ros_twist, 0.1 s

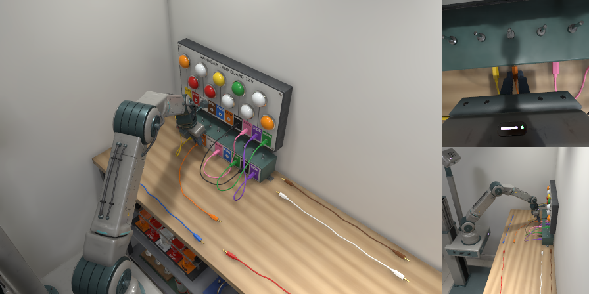R 642 282 44, 33 0 -95, 1 -100 0, 11. Base. Camera -47 -486 960, 54 50 -68, 69 -72 1

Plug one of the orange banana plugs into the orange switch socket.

twist: {linear: {x: 0.025, y: -0.009, z: 0.006}, angular: {x: -0.01, y: -0.09, z: -0.04}}
gripper: {position: 0.000}
cmd_vel: {linear: {x: 0.000, y: 0.000}, angular: {z: 0.00}}
